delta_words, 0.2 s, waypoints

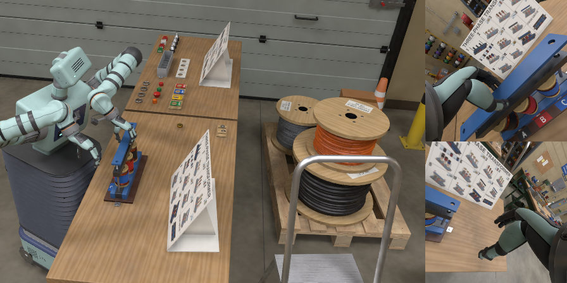R -393 1003 1267, 0 100 0, 87 0 -49, 66, tips 12 0 105, 18 79 106, 3 79 105. L -299 1066 1484, 0 100 1, -99 0 10, 31, tips 14 -17 104, 20 -61 105, 5 -60 105. Base. Camera 2085, 3 58 82, 100 -6 0

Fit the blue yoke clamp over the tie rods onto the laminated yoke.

R right 1 away 1 close 1t500501500i500499500m500500500 L down 7 near 1 close 15t500481495i500508499m500510497 B500500500
